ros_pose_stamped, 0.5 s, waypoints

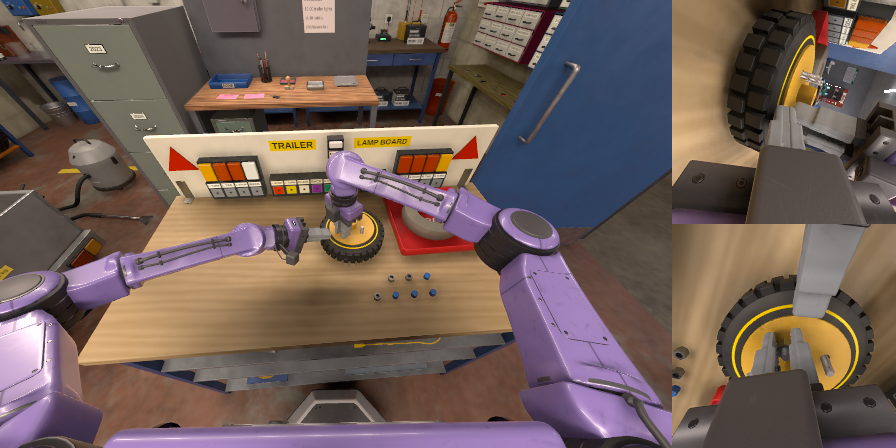R 543 -26 76, 0 0 -100, 77 64 0, 16. L 542 24 67, 38 -85 -36, 15 -33 93, 0. Base. Head -1 48. Camera 127 -1 569, 67 -1 -74, -1 -100 0
right_pose: {position: {x: 0.5432, y: -0.0259, z: 0.0762}, orientation: {x: 0.424, y: 0.906, z: 0.000, w: 0.001}}
right_gripper: {position: 0.0160}
left_pose: {position: {x: 0.5417, y: 0.0240, z: 0.0668}, orientation: {x: 0.808, y: 0.171, z: 0.117, w: 0.552}}
left_gripper: {position: 0.0000}
base: {forward: 0.0000, left: 0.0000, turn_left: 0.000}
head: {pan: -0.014, tilt: 0.839}

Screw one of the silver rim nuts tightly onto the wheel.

right_pose: {position: {x: 0.5538, y: -0.0248, z: 0.0750}, orientation: {x: 0.880, y: 0.475, z: -0.001, w: 0.000}}
right_gripper: {position: 0.0001}
left_pose: {position: {x: 0.5418, y: 0.0237, z: 0.0610}, orientation: {x: 0.812, y: 0.171, z: 0.113, w: 0.547}}
left_gripper: {position: 0.0001}
